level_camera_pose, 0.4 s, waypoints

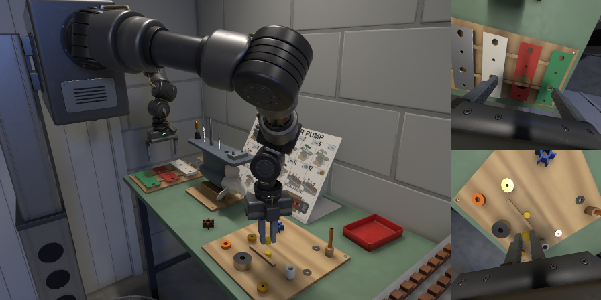R 92 479 662, 1 100 0, 99 -1 15, 17. L -285 462 1246, 0 100 1, -82 0 -57, 110. Base. Camera 560, -1 34 94, 100 3 0
R523620415501600500599499515017 L429615562500600501418500443110 B500500500

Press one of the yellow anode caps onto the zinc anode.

R518595445500600500597500475009 L429616562
